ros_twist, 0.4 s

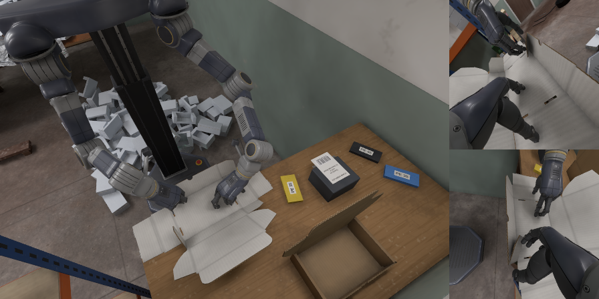R 470 -47 901, -31 -19 -93, 47 82 -32, 60, tips 15 9 124, 24 84 125, 6 85 125, -10 40 66, -22 39 60. L 552 148 854, 5 -3 -100, -3 100 -3, 96, tips 13 12 123, 23 -101 126, 4 -98 124, -9 -40 63, -21 -39 58. Base. Camera 913 18 1643, -57 22 -79, 45 89 -8

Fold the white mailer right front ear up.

right_twist: {linear: {x: 0.032, y: -0.029, z: 0.040}, angular: {x: 0.05, y: -0.01, z: -0.01}}
right_gripper: {position: 0.061}
right_thumb: {thumb_x: 0.000, thumb_y: 0.000, thumb_z: 0.000}
right_index: {index_x: 0.000, index_y: 0.000, index_z: 0.000}
right_middle: {middle_x: 0.000, middle_y: 0.000, middle_z: 0.000}
right_ring: {ring_x: 0.000, ring_y: 0.000, ring_z: 0.000}
right_little: {little_x: 0.000, little_y: 0.000, little_z: 0.000}
left_twist: {linear: {x: 0.000, y: 0.000, z: 0.000}, angular: {x: 0.00, y: 0.00, z: 0.00}}
left_gripper: {position: 0.081}
left_thumb: {thumb_x: 0.002, thumb_y: 0.001, thumb_z: 0.000}
left_index: {index_x: 0.000, index_y: 0.000, index_z: 0.000}
left_middle: {middle_x: 0.000, middle_y: 0.000, middle_z: -0.001}
left_ring: {ring_x: -0.002, ring_y: -0.002, ring_z: -0.003}
left_little: {little_x: -0.001, little_y: -0.003, little_z: -0.002}
cmd_vel: {linear: {x: 0.000, y: 0.000}, angular: {z: 0.000}}
